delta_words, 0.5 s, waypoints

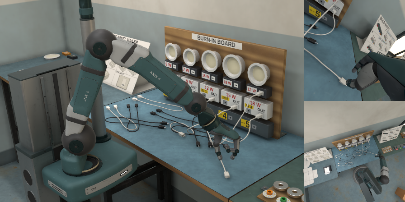R 224 724 1235, -3 100 -3, 100 3 3, 15, tips 15 26 125, 16 68 125, 6 44 74. Base. Camera 802, -2 38 93, 100 5 0

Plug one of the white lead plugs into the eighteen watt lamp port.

R right 1 down 1 near 5 tipaway 20 cw 43 tipleft 18 open 1t500500500i500500500m500500500
